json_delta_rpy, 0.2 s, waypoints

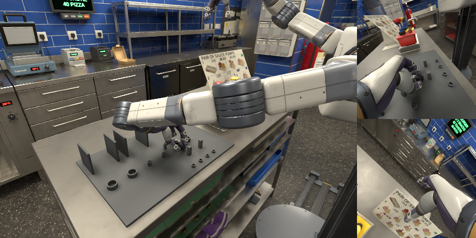R 623 -125 445, 0 0 -100, 100 0 0, 96, tips 15 -12 123, 21 106 124, 4 106 125, -13 107 122, -28 104 102. L 506 373 35, -42 -20 -89, 3 97 -24, 14, tips 15 -30 124, 24 -61 125, 7 -59 125, -10 -40 59, -21 -40 53. Base. Camera 199 843 421, 50 -74 -45, -83 -56 0

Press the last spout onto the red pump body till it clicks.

{"right": {"position": {"x": -0.1, "y": -0.1, "z": 0.0}}, "left": {"position": {"x": 0.0, "y": 0.0, "z": 7.0}, "grip": 0.00, "thumb": {"thumb_x": 2.2, "thumb_y": -18.9, "thumb_z": -6.0}, "index": {"index_x": -2.3, "index_y": 11.5, "index_z": -3.9}, "middle": {"middle_x": -0.6, "middle_y": 7.0, "middle_z": -3.7}, "ring": {"ring_x": -0.1, "ring_y": -0.9, "ring_z": -1.3}, "little": {"little_x": 0.4, "little_y": -0.2, "little_z": -0.9}}}
